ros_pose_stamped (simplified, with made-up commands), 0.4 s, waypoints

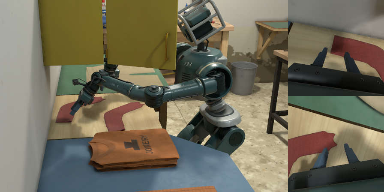R 492 -229 895, 13 -32 -94, -93 -38 0, 48. L 704 16 879, 62 -10 -78, -18 -98 -1, 51. Base. Camera 850 1780 1622, -26 -90 -36, -96 27 1
right_pose: {position: {x: 0.4924, y: -0.2286, z: 0.8953}, orientation: {x: 0.817, y: -0.550, z: 0.143, w: 0.098}}
right_gripper: {position: 0.0483}
left_pose: {position: {x: 0.7039, y: 0.0160, z: 0.8788}, orientation: {x: 0.938, y: -0.086, z: 0.334, w: 0.023}}
left_gripper: {position: 0.0510}
base: {forward: 0.0000, left: 0.0000, turn_left: 0.000}

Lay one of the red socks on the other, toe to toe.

right_pose: {position: {x: 0.5180, y: -0.2308, z: 0.8518}, orientation: {x: 0.817, y: -0.550, z: 0.145, w: 0.096}}
right_gripper: {position: 0.0268}
left_pose: {position: {x: 0.7287, y: 0.0141, z: 0.8471}, orientation: {x: 0.937, y: -0.084, z: 0.338, w: 0.024}}
left_gripper: {position: 0.0265}
base: {forward: -0.0002, left: 0.0000, turn_left: 0.000}
